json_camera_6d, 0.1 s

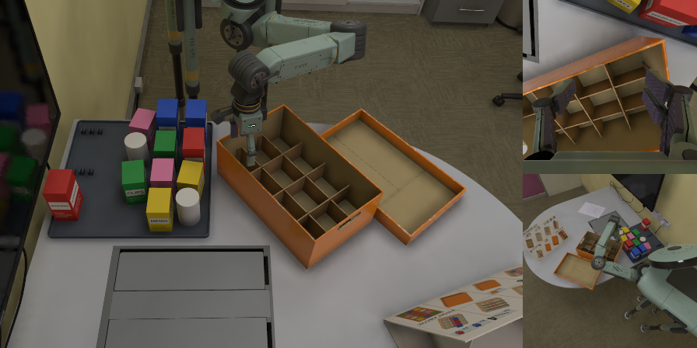R -43 -69 1223, -6 62 78, -31 -76 57, 90. Base. Camera 1098, 6 -61 -79
{"arm": {"position": [-0.043, -0.069, 1.223], "rotation": [-0.949, 0.204, -0.240, -0.309, -0.759, 0.574], "gripper": 0.090}, "base": [0.000, 0.000, 0.000]}

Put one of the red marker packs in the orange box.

{"arm": {"position": [-0.090, -0.096, 1.225], "rotation": [-0.972, 0.138, -0.190, -0.225, -0.777, 0.589], "gripper": 0.090}, "base": [0.000, 0.000, 0.000]}
